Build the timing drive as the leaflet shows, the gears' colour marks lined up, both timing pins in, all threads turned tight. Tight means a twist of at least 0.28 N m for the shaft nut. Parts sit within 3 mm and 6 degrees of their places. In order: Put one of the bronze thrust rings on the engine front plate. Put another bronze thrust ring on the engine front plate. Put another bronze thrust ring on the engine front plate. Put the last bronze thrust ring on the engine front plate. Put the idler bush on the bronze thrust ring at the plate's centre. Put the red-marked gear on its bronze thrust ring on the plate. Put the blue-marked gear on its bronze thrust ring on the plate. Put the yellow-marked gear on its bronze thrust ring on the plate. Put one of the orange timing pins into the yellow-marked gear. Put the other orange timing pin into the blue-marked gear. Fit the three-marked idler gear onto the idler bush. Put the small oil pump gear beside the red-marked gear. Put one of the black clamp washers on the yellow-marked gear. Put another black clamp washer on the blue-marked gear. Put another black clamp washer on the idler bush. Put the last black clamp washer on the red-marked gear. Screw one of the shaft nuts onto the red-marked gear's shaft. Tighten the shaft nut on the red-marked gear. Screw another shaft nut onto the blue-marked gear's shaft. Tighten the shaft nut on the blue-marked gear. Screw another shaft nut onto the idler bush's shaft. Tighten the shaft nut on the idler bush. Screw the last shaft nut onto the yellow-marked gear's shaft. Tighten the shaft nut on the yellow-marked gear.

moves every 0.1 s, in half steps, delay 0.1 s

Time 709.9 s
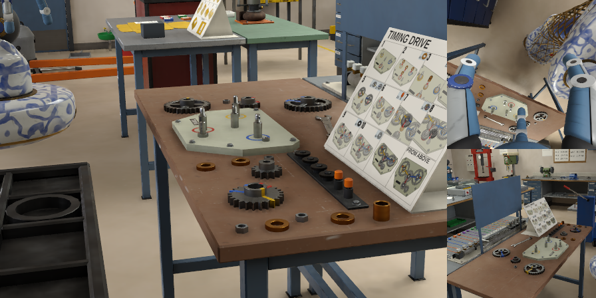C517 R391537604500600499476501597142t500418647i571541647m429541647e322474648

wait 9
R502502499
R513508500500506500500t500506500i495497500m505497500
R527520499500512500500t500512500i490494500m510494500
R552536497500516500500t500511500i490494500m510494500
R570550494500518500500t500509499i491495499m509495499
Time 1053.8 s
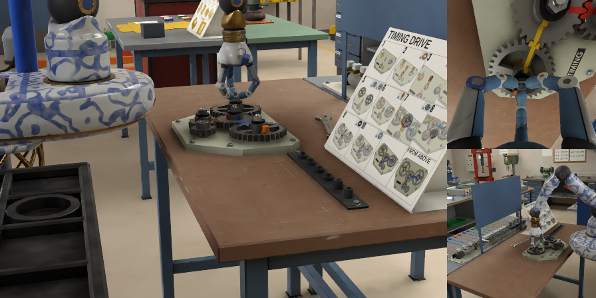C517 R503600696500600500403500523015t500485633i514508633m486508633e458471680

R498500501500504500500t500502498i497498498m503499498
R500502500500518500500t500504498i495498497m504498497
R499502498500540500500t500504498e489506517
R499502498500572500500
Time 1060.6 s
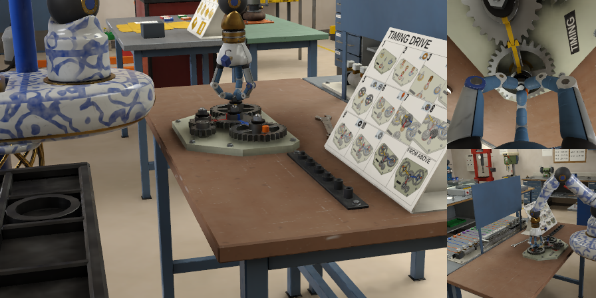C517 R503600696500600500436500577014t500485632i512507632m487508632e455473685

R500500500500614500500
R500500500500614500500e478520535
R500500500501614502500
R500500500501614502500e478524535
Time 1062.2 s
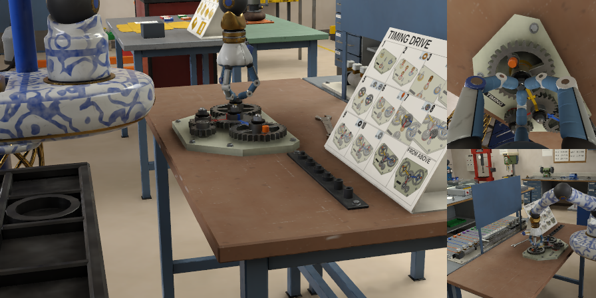C517 R503601696500600500548500412013t500485632i512507632m487508632e438492710

R499500503500568500500
R499500503500552500500e494516508
R501500502500538500500
R499500503500530500500
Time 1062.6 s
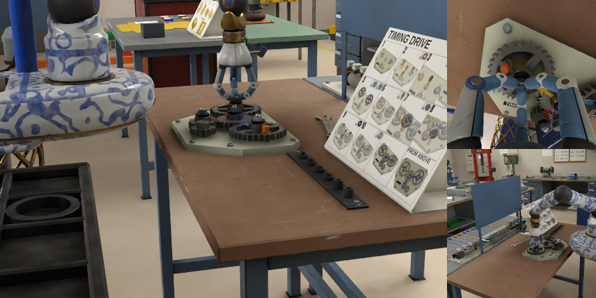C517 R503601696500600500503500400013t500485632i512507632m487508632e436496713

R499500503500526500500
R499500503500524500500
R499500503500524500500
R501500502500524500500
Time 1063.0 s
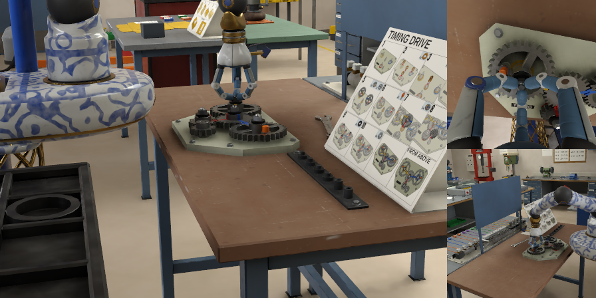C517 R503601696500600500484500401014t500485632i513507632m488508632e435497713

R501500502500524500500
R501500502500522500500e497506503
R501500502500518500500
R501500502500512500500
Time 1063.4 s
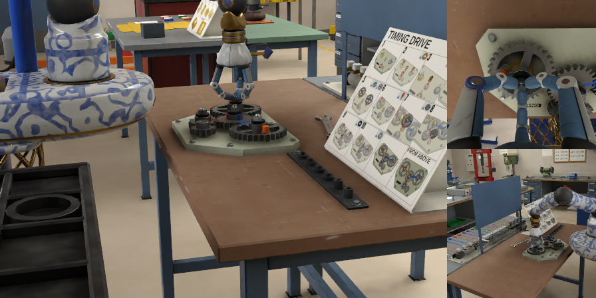C517 R503601696500600500468500405014t500485632i513507633m488509632e435498714

R501500502500510500500i481489484m516487484
R501500502500510500500
R501500502501508502500
R501500502503508501500
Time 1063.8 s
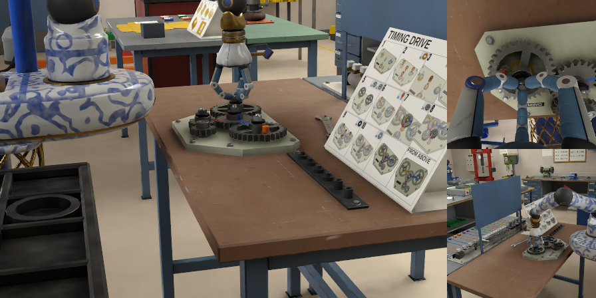C517 R503600696500600500462500408014t500485632i514507633m488509632e434498714

R501500502502510499500
R501500502500510500500
R501500502500508500500
R501500502500508500500
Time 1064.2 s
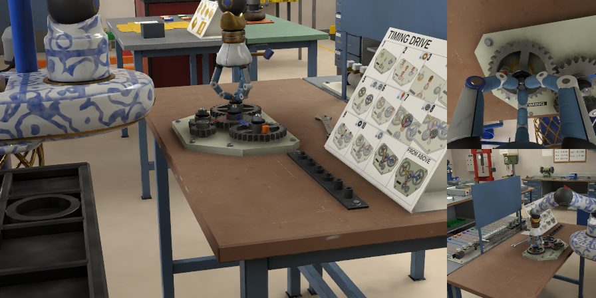C517 R503600696500600500456500410015t500485632i514507633m489509632e434498714

R501500502500510500500i480491484m515485484e499506503
R501500502501510502500e499508504
R501500502501510502500
R503500501500508500500
